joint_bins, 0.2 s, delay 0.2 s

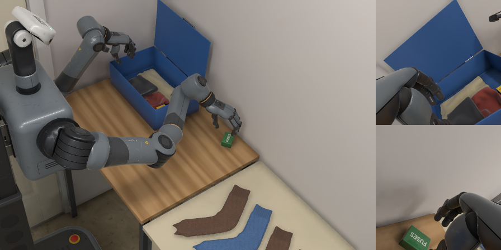R joints 60 16 -59 59 14 -92 100, 722 -112 890, 10 -13 -99, 63 -76 16, 53, tips 17 12 124, 27 81 125, 6 82 124, -16 82 121. L joints 10 13 1 138 5 -102 14, 499 281 1031, 17 1 -99, -98 -10 -17, 34, tips 17 -21 123, 26 -72 125, 6 -72 124, -15 -72 121. Torso joints 654. Base. Camera -219 -1134 2242, 43 57 -70, 84 -54 7

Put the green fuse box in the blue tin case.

128 122 124 112 127 140 130 140 128 128 128 128 128 128 128 128 128 128 128 128 128 128 128 128 128 128 128 92 128 128 128 128 128 128 128 128 128 128 128 128 128 128 128 128
